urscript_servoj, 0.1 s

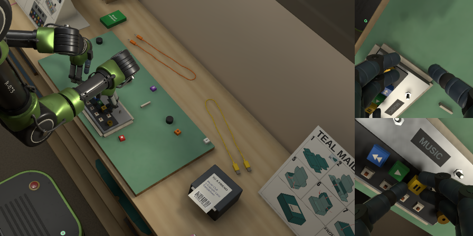R joints -15 3 82 35 -104 62, 413 -66 61, 1 1 -100, 71 -70 0, 12, tips 0 -16 145, 12 14 147, -12 14 146. L joints -36 -7 97 -38 -78 -107, 414 66 93, 0 1 -100, 83 56 0, 33, tips 0 26 146, 12 -24 147, -12 -24 147. Torso joints 804. Base. Camera -6 -851 1215, 42 42 -80, 80 -60 10
servoj([-0.2640, 0.0507, 1.4287, 0.6185, -1.8188, 1.0899]) # right
rq_move(230) # right
set_thumb([0.000, -0.016, 0.145]) # right
set_index([0.012, 0.014, 0.147]) # right
set_middle([-0.012, 0.014, 0.146]) # right
servoj([-0.6204, -0.1154, 1.6992, -0.6686, -1.3577, -1.8610]) # left
rq_move(188) # left
set_thumb([0.000, 0.026, 0.146]) # left
set_index([0.012, -0.024, 0.147]) # left
set_middle([-0.012, -0.024, 0.147]) # left
set_torso([0.804])
set_base([0.000, 0.000, 0.0000])

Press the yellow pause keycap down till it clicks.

servoj([-0.2642, 0.0497, 1.4311, 0.6185, -1.8201, 1.0919]) # right
rq_move(255) # right
set_thumb([0.000, -0.011, 0.144]) # right
set_index([0.012, 0.009, 0.145]) # right
set_middle([-0.012, 0.011, 0.146]) # right
rq_move(187) # left
